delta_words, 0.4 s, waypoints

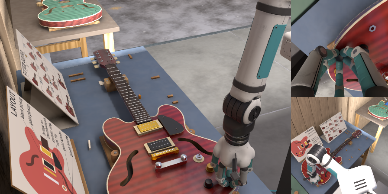R 213 717 636, 0 100 0, -41 0 91, 15, tips 0 -15 146, 14 -5 146, 9 12 146, -9 12 146, -15 -6 145. Base. Camera 802, -2 56 83, 100 3 0

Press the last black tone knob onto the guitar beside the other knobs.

R right 1 down 13 close 14t500509496i489504494m494491494r506491494l511502494 B500500500
